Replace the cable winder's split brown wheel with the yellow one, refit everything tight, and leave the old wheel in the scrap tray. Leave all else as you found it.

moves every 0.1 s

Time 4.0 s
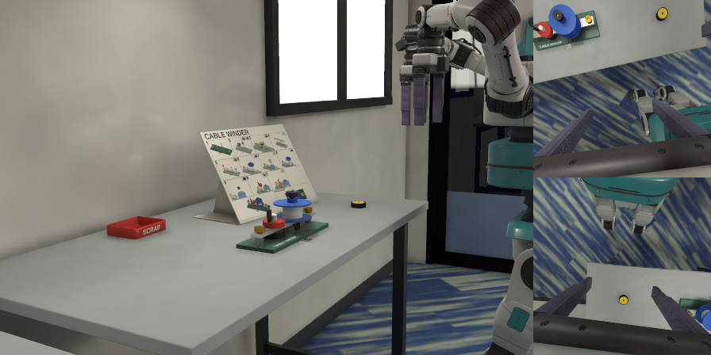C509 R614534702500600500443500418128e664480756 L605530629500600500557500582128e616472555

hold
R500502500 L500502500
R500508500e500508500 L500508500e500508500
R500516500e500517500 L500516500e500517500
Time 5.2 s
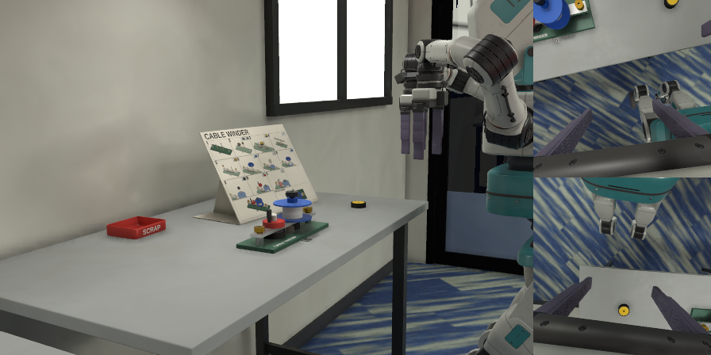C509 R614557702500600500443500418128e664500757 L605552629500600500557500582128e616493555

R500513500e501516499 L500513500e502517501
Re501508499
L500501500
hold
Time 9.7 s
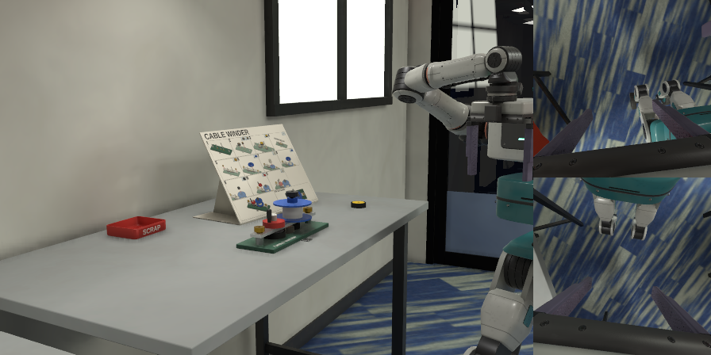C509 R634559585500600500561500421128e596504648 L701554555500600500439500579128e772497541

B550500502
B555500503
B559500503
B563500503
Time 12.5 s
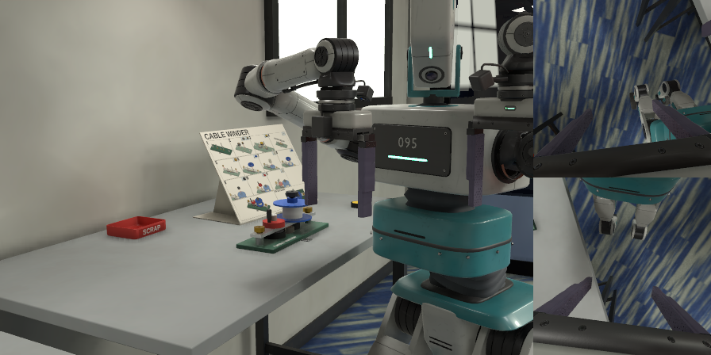C509 R529559505500600500558500419128e495505571 L595555472500600500442500581128e668497458

L499500500 B500500454
R499500500 B499500448
B499500442
R500500501 B499500436
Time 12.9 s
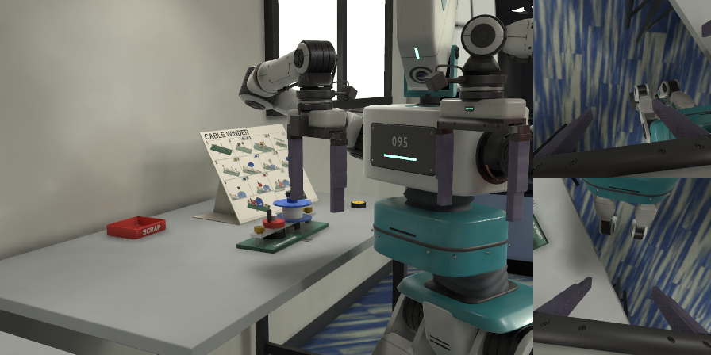C509 R521559518500600500545500410128e497505588 L580555475500600500455500590128e650497449

B499501431
B498501428
L500500500 B498500425
B499500422
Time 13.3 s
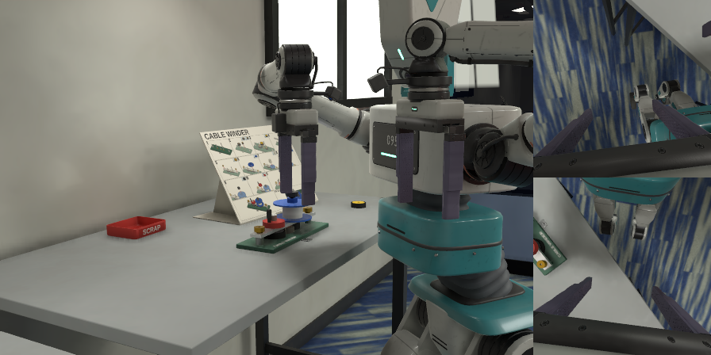C509 R513559537500600500524500403128e506505610 L561555481500600500476500597128e624496441

B499500420
B499500419
B499500419
B498500419
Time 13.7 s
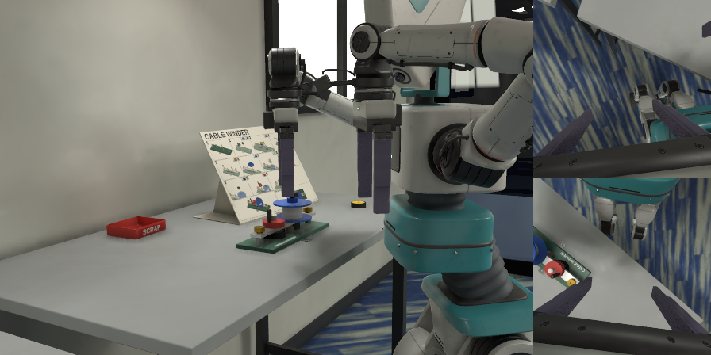C509 R509559560500600500499500400128e520505633 L542555494500600500501500600128e592496439

B498500420
B499500421
B499500424
B499500428
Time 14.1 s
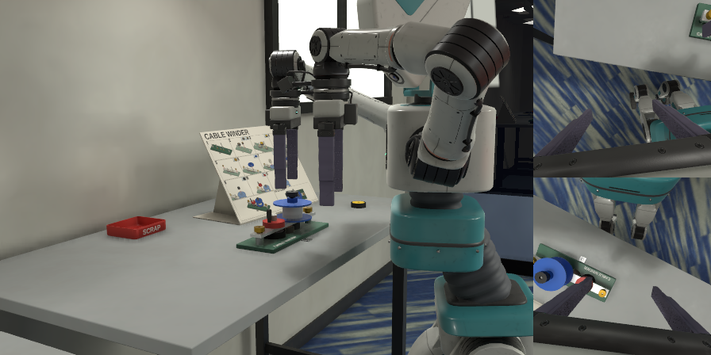C509 R511559582500600500475500403128e540505651 L527555511500600500525500597128e563496445

B499500432
B499500436
B499500441
B499500446
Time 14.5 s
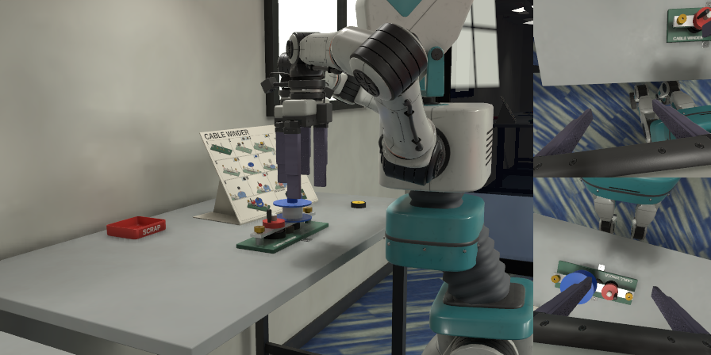C509 R517559600500600500456500410128e558505662 L518555527500600500544500590128e540496456

B499500452
B499500459
B499500467
B499500474
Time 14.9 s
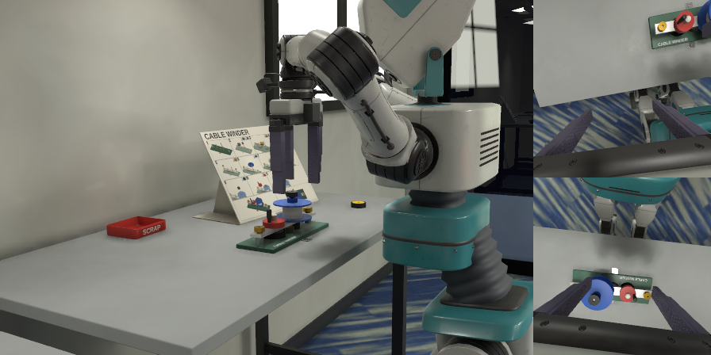C509 R522559611500600500444500417128e572505666 L514555538500600500556500583128e527496465

L500500499 B500500481
B500500488
R499500499 L500500499
hold
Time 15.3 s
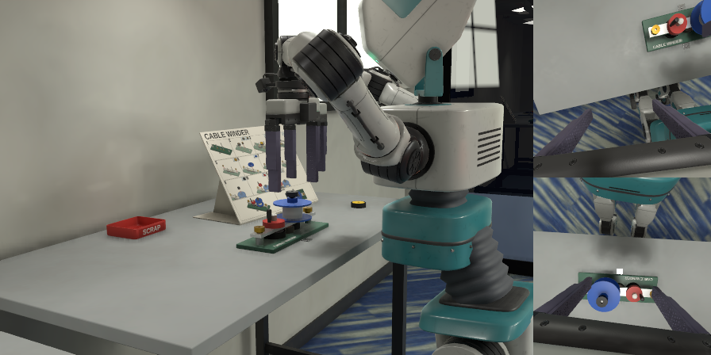C509 R524559614500600500441500419128e576505667 L513554542500600500559500581128e523497467

hold
hold
hold
hold
L499500500501498500500
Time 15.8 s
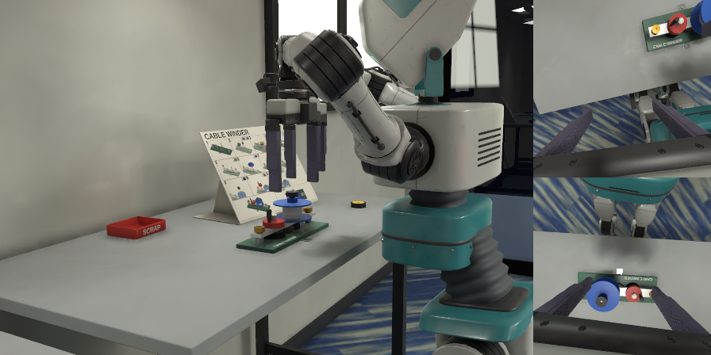C509 R524559614500600500441500419128e576505667 L514554541500600500559500581128e523497467

L497499499502496500500
L495498499503494499500
L493498499504491499500e502509493
L491499498505488498500e503511492
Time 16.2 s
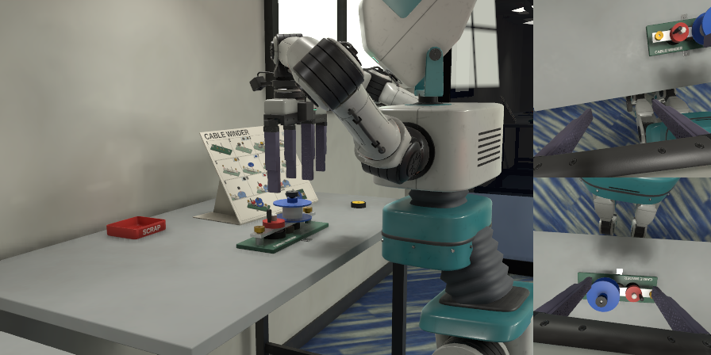C509 R524559614500600500441500419128e576505667 L511554541501600505551496586128e523500465

L490499498506486497500e502515490
L489499498506485497500
L487499498507484496500
L487500499507483495500e496525491
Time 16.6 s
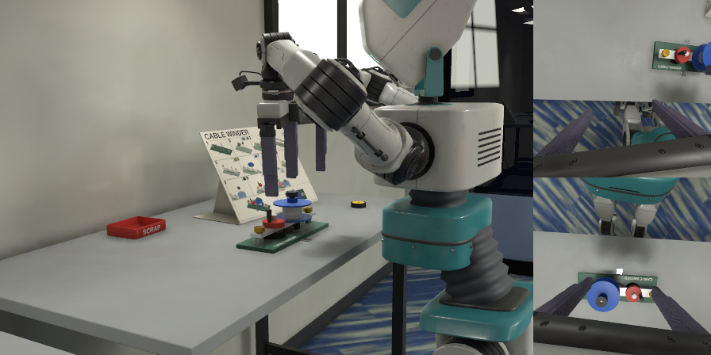C509 R524559614500600500441500419128e576505667 L506553540504599515529484594128e522509460

L486502500507482494500e496524493
L486504501507481493500e494526495
L486505503507482492500e491528497
L486506506506483491500e487528501
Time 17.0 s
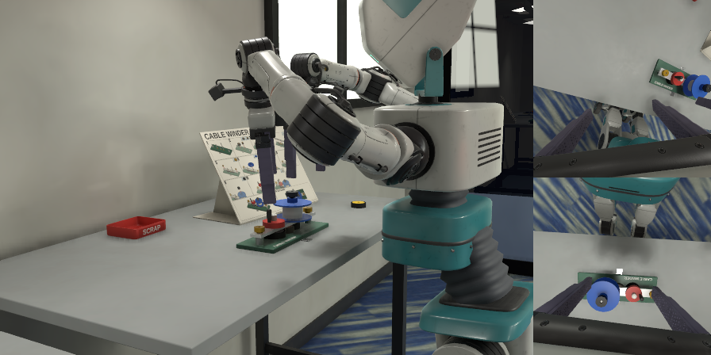C509 R524559614500600500441500419128e576504667 L500555541509595528500472596128e520521458

L486507509505483490500e484527505
L487508512503484489500e480526509
L488508514501485489500e477523513
L489508517500486490500e477521516
